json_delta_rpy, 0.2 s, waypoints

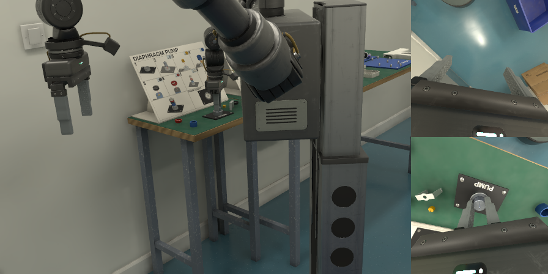R 234 -668 37, 0 0 -100, 19 98 0, 23. L 453 358 315, 0 0 -100, 0 100 0, 110. Base. Camera 133 1213 563, 8 -94 -33, -100 -6 -7

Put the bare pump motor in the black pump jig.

{"right": {"position": {"x": 0.0, "y": 0.1, "z": -0.6}, "rotation": {"roll": -0.3, "pitch": -0.1, "yaw": 0.0}, "grip": 0.34}, "left": {"position": {"x": 0.1, "y": 0.1, "z": -0.1}}, "base": {"forward": 0.1, "left": 0.0, "turn_left": 0.0}}
